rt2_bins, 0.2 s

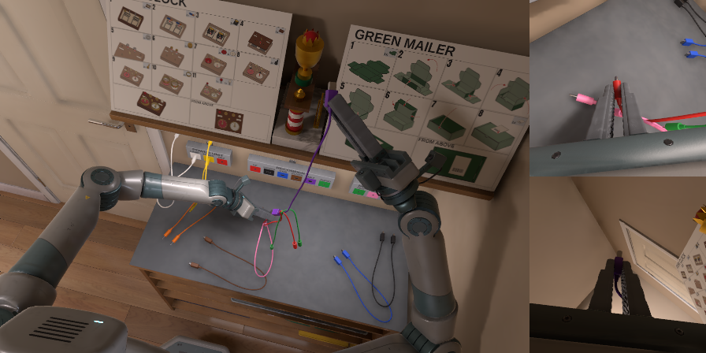R 527 -294 827, 36 75 56, 56 30 -77, 12. L 667 -194 62, 20 -67 -71, -63 -64 43, 11. Base. Camera 81 -250 1285, 52 8 -85, 21 -98 4

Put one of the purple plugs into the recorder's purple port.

0 124 113 151 122 120 133 255 125 134 130 117 142 135 255 128 128 128
